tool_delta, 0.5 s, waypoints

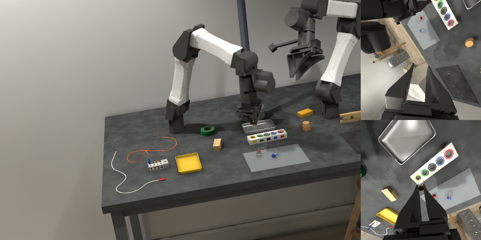R 150 841 1824, -1 100 1, 94 1 -34, 12. L 303 685 1820, -19 79 -59, 64 55 54, 32. Camera 923, -6 40 91, 99 14 0

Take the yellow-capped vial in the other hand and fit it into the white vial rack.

R501501503500500500496 L498504499501498499500
